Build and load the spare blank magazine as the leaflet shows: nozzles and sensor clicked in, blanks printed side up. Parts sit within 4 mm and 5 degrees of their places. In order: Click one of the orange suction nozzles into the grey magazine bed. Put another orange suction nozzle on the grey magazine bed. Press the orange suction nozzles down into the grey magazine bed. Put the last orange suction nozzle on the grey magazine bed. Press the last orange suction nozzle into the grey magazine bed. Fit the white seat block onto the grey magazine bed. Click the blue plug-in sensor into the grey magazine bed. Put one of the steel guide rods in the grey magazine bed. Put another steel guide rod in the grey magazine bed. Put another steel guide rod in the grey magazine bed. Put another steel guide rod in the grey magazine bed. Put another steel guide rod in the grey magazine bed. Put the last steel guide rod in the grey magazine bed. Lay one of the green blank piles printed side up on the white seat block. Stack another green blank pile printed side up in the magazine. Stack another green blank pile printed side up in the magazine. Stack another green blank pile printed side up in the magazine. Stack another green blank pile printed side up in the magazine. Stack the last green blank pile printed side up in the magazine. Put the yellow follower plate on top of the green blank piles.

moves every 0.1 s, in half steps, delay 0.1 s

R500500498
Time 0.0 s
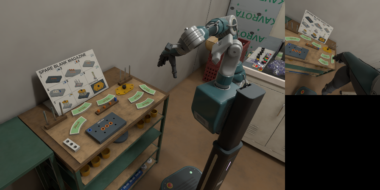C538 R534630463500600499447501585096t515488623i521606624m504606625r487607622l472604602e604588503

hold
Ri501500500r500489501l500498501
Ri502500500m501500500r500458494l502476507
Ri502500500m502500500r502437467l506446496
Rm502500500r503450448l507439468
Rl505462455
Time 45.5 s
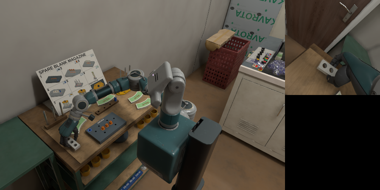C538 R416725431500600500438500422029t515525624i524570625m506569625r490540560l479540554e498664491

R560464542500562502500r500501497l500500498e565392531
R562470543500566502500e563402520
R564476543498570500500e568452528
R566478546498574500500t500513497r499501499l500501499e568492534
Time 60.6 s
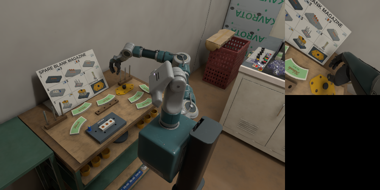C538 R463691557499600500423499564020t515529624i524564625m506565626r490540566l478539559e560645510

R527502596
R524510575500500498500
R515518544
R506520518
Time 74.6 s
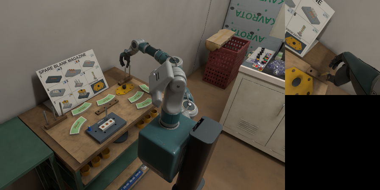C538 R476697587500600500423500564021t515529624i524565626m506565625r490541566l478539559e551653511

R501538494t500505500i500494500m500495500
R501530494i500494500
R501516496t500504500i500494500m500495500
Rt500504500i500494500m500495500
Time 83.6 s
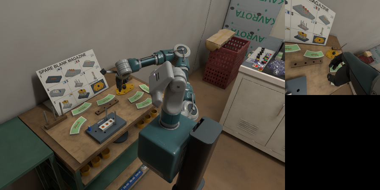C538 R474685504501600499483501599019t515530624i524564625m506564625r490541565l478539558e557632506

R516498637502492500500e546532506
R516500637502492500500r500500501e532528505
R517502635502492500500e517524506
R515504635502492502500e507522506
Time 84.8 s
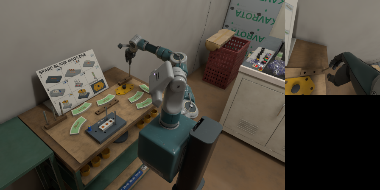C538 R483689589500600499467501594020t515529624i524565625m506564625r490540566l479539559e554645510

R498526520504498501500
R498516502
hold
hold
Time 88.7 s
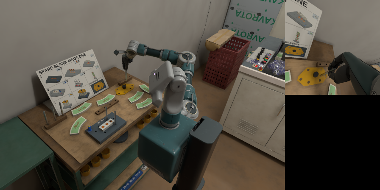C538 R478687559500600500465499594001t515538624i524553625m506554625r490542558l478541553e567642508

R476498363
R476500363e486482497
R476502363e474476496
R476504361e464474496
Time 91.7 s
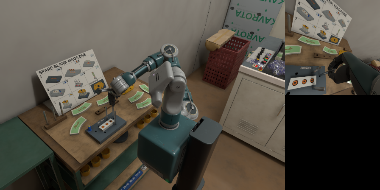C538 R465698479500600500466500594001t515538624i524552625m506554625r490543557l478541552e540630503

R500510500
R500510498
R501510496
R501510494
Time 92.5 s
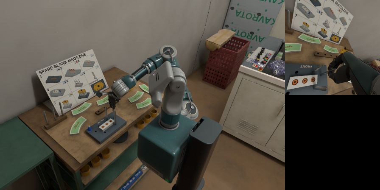C538 R466703479500600500465500594001t515538624i524552625m506554625r490543557l478541552e539633504

R501510494
R501510496
R501510496
R500510498
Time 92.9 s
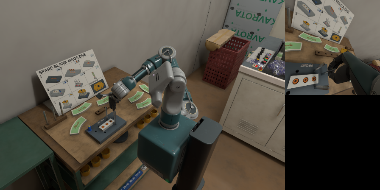C538 R466705479500600500466500594001t515538624i524552625m506554625r490543557l478541552e538634505

R500498498
R500496498
hold
hold
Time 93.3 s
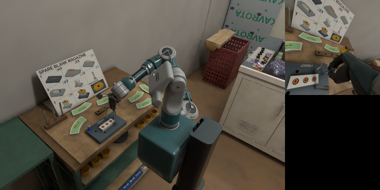C538 R466705479500600500466500594000t515538624i524553625m506554624r490543557l478541552e538634505

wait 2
Ri499499500
R501496496t500502499i500499500m500498499
Rt500499500i500500499m500501500
R501494496t500499500i500501500
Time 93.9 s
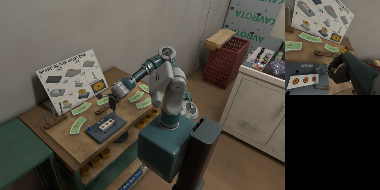C538 R466705479500600500466500594001t515538624i524553625m506554625r490543557l478541552e538634505

R500478498t500499500i500502500m500502500
R497456497500498500500t500498500i500503500m500502500
R476438499500494500500t500496500i500504500m500504500
R449434499500490500500t500498500i500502500m500502500
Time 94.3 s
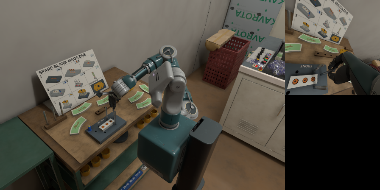C538 R466701479500600499465500594005t515535624i525555625m506556625r490543557l478541552e539632504

R414446499500484500500t500494500i500508500m500507500r500498503l500500502e459478481
R389464500500478500500t500496500r500498504e438488476
R377478501502476500500i499506500r500500504l501498504e428500475
R375486500502476500500r500500504l500499503e424508475
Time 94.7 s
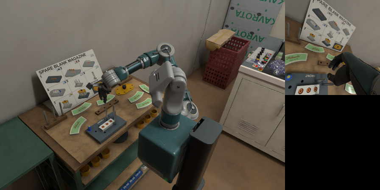C538 R449690479500600499455501589017t515530624i525562625m506563625r490541560l478541554e531628500

R375490500502474502500r500501503e422514472
R375492500502474502500r500500502l500500502e423518468
R375496500502474502500r500500502
R377500501500476502500
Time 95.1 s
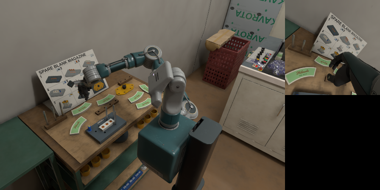C538 R423687479501600500440500580020t515529624i524564625m506564625r490542564l478540557e515630494

R383506500500478502500r500499501l501500501
R393510500502478502500r500499501
R412518499502482502500
R433524499502486502500l500499501
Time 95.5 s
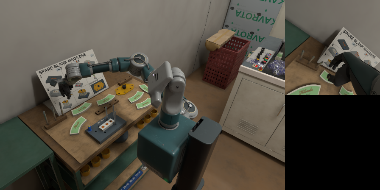C538 R399688480501600500427501569020t515529624i524565625m506564625r490541565l479540559e499637485

R461528499e467524474
R484526498502496500500
R498516498
hold
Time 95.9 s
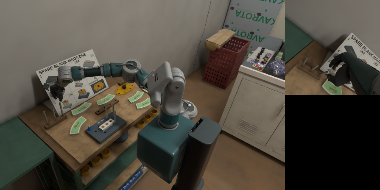C538 R389693480500600500423500564020t515529624i524565625m506564625r490540566l478539560e492642479

hold
hold
hold
R500514500
R500528502500502502500
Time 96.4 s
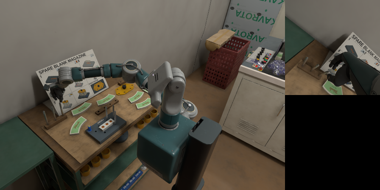C538 R389694480500600500423500563020t515529624i524565625m506564625r490540566l478539560e492643479

R500540502
R502542500t500501500i500498500m500498500
R502540498t500503500i500496500m500496500
R500530498
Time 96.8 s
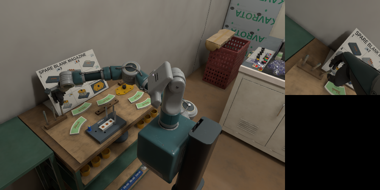C538 R389701481499600500423500564019t515529624i524564625m506564625r490540566l478539560e491647481

R500518498t500503500i500496500m500496500
Rt500503500i500496500m500496500
Ri500496500m500496500
Rt500503500i500496500m500496500
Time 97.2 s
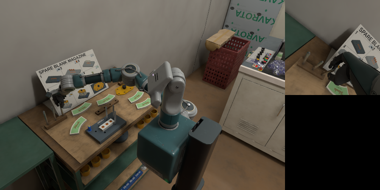C538 R389706481499600500423500564011t515533624i524559625m506559625r490540566l478539560e491649481

Ri500496500m500496500
Rt500503500i500495500m500496500
Rt500503500i500495500m500496500
Rt500501500i500499500m500500499
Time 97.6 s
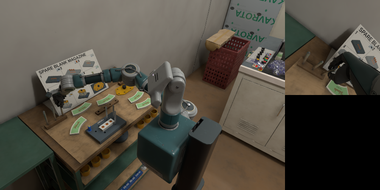C538 R389706481499600500423500564004t515535624i524555626m506554625r490540566l478539560e491649481

R501496496t500506498i499499499m500499499r500500498l501501498
R501480496r500500497
R503458497t501507498i499496498m500496499l501500497
R507430495r500500497l500500498e502462492
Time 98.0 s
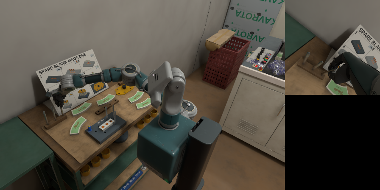C538 R389705481499600500423500564002t515537624i524554626m506554625r490540564l479540558e491648481

R518416492r500500497l500500498
R555424476r500500497l500500498
R595448462r500500497l501501498
R619468453e583452552
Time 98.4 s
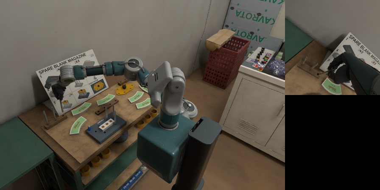C538 R393690479499600500423499564001t516537624i524553625m507553625r490540561l479540555e496639483

R626480451r500501498l500501498e582460545
R626492449e579470540
R625498448e574478535
R618506451t500506498r500501499e568482528
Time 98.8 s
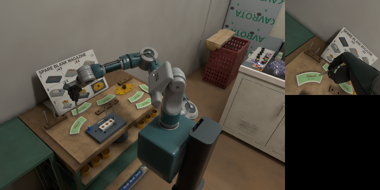C538 R419685470499600500423499564001t516537624i524553625m507553625r490541558l478541553e513630493

R609512455e558490523
R588526463e541500518
R562536473e524508514
R532538485
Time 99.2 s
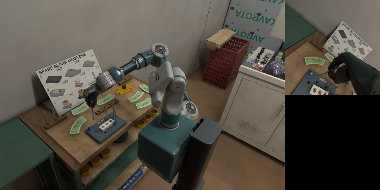C538 R441687461499600500423499564001t516537624i524553625m507553625r490542558l478541553e526627498

R510532492
R501520496
hold
hold
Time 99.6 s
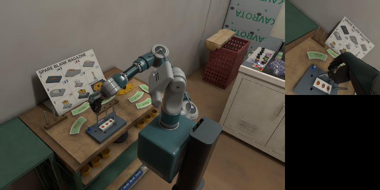C538 R445694460500600500423500564001t516537624i524553625m507553625r490542558l478541553e526630499

hold
hold
hold
hold
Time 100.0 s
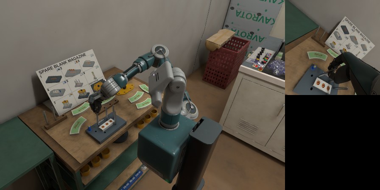C538 R446694460500600500423500564001t516537624i524553625m507553625r490542558l478541553e526630499

R502500502
R503500507
R503500505
R502500500
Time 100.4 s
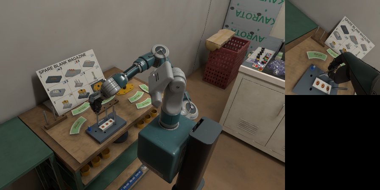C538 R446694461500600500423500564001t516537624i524553625m507553625r490542558l478541553e527630500

hold
hold
hold
R500500498
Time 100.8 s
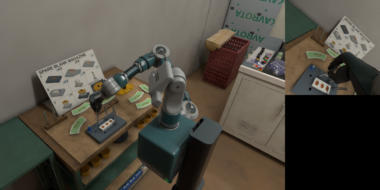C538 R446694461500600500423500564001t516537624i524553625m507553625r490542558l478541553e527630500

R500502502
R499504506
R501506506
R501508504
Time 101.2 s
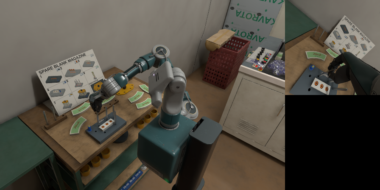C538 R446695462500600500423500564001t516537624i524553625m507553625r490542558l478541553e528631500

R500510502
R500510502
R500512500
R500512498
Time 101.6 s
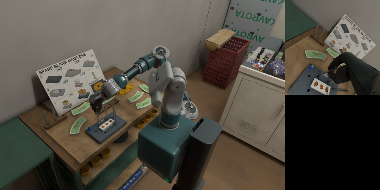C538 R446697463500600500423500564001t516537624i524553625m507553625r490542558l478541553e528632501

R501510496
R501510496
R501510496
R501510496
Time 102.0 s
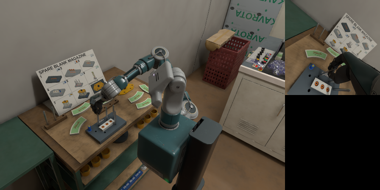C538 R446700463500600500423500564001t516537624i524553625m507553625r490542558l478541553e527634501

R501510494
R500510492
R500508492
R500508492
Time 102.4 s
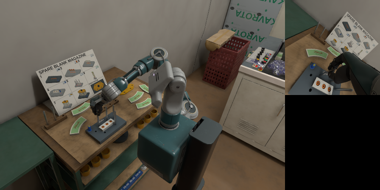C538 R446702463500600500423500564001t516537624i524553625m507553625r490542558l478541553e526635502

R501510494e496500499
R501512494e496500499
R501510496i499497500m499496498r499501500
R501510496
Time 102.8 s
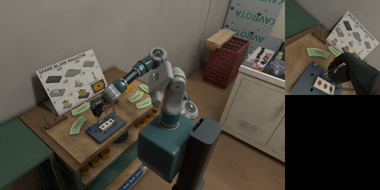C538 R446705462500600500423500564001t516537624i524553625m506553625r490542558l478541553e525635501

R501510496
R501512496
R500496498
R500492498i499495498m501500500
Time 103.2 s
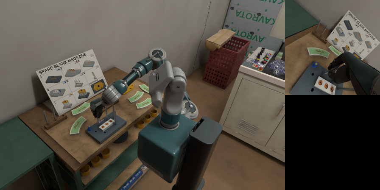C538 R446706462499600500423500564000t515538623i524554626m506550623r490542558l478541553e525636501

hold
hold
hold
hold
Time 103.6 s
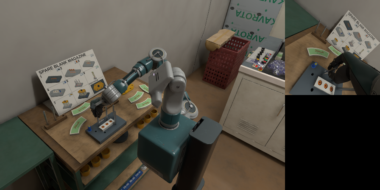C538 R446705462500600500423500564000t515538623i525554626m506551624r490542558l478541553e525636501

Rt500503499i499497499
R501496496t499500500i499500500
Rt500499500i500501500m500501500
R500494498t500498500i500502500m500502500
R500476498t500498500i500502500m500503500
R497454497t500497500i500502499m500504500
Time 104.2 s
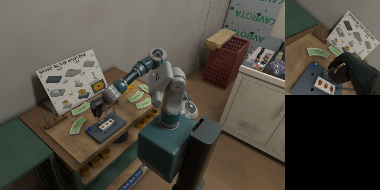C538 R446705462500600500423500564002t515536624i525556626m506551624r490542558l478541553e525635501

R478430499t500495500i500506499m500508501r500499502l500500502
R454418504t500497500i499504499m500506501r500499505l500500503e488466479
R419432506t500494501i499507500m500509501l500499503e460474470
R389456510t500497501r500500504l500500503e434492465
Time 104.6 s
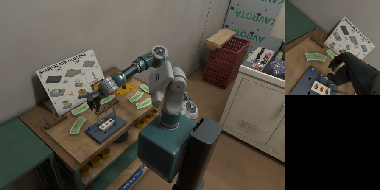C538 R441692462500600500423500564013t515532624i524561625m506559624r490541560l478541554e525630499

R372476514i500503500e419508459
R371486516r500500502e414516454
R372496514r500500502l501500501e412524447
R374504514e409532440
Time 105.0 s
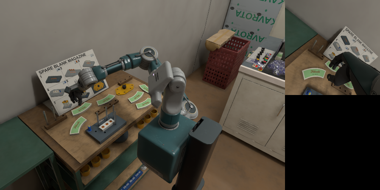C538 R416685465500600500423501564021t515529625i524565625m506565625r490541564l478541557e509630490

R378512513502500500500r500499501
R389516512l500499501
R408524508r500499501
R431530507e443560446
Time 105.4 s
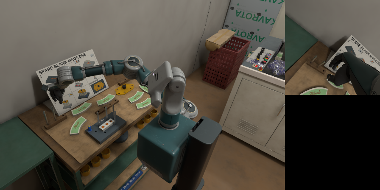C538 R391687468501600500423501564021t515529625i524565625m506565625r490541566l478540558e491637476

R460532505e464556469
R485532503l501500501e483546492
R500518502e495528503
R502508498e498510500
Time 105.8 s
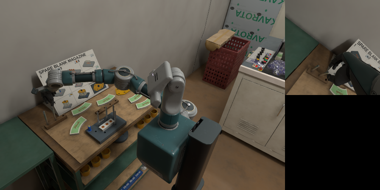C538 R381693469501600500423501564021t515529625i524565625m506565625r490540566l478539559e483647469

Re498504498
hold
hold
hold
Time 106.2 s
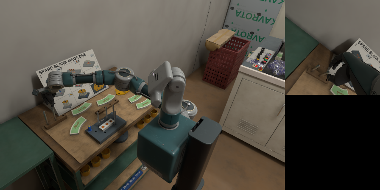C538 R381694469500600500423500564021t515529625i524565625m506565625r490540566l479539560e483649470

hold
hold
R504500499
hold
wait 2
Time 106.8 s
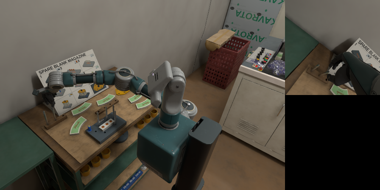C538 R381694470500600500423500564021t515529625i524565625m506565625r490540566l479539560e483649470

R502512500
R501526504e497530503
R501538506e499538506
R501542504t500504500i500498500m500498500
R502538500t500506500i500496500m500496500
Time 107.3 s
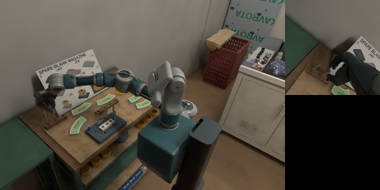C538 R381699471500600500423500564021t515529625i524565625m506565625r490540566l479539560e483653471

R502532498i500496500m500496500
R502516498t500505500i500495500m500496500
Rt500505500i500495500m500496500
Rt500505500i500495500m500496500
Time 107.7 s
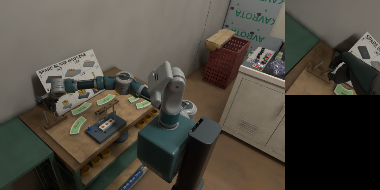C538 R381706471500600500423500564011t515535625i524561625m506560625r490540566l479539560e483657472

Rt500505500i500495500m500495500
Rm500495500
Rt500503499i500499500m500499500
Rt501508498i499497499m500499499r500500498l500500499
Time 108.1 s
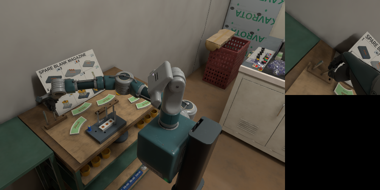C538 R381706471500600500423500564002t515538625i524556626m507556626r490540566l479539560e483657472

Rt501510496i499496498m500499498r500500497l500500497
R501496496t501509497i499495498m500497498
R503480497m499496498r500500497l501500497
R503456497t501507498r500500497
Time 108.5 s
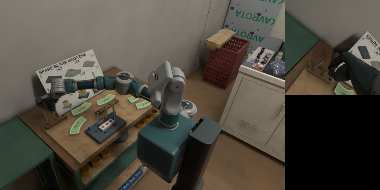C538 R381706471500600500423500564001t515540624i524556626m507556625r490540564l479540557e483657472

R509428496l500500498
R522416493t501508498m500497499r500500497l500500498
R557432482l500501498e540458542
R593458472r500501498e561462567
